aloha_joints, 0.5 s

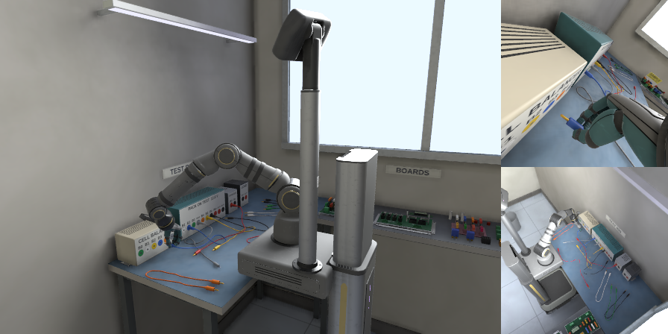R joints -22 51 12 82 -45 70 151, 510 147 52, 16 5 -99, -3 -100 -6, 7, tips 13 31 104, 18 50 106, 4 49 105. Torso joints 578. Base. Camera -371 994 625, 50 -84 -22, -86 -51 -2
[-0.383, 0.883, 0.215, 1.424, -0.789, 1.223, 2.628, 0.08, 0.013, 0.031, 0.104, 0.018, 0.050, 0.106, 0.004, 0.049, 0.105, 0.578, 0.000, 0.000, 0.000]

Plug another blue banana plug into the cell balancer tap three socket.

[-0.376, 0.995, 0.216, 1.212, -0.746, 1.333, 2.536, 0.00, 0.015, 0.045, 0.099, 0.017, 0.041, 0.102, 0.003, 0.044, 0.103, 0.578, 0.000, 0.000, 0.000]
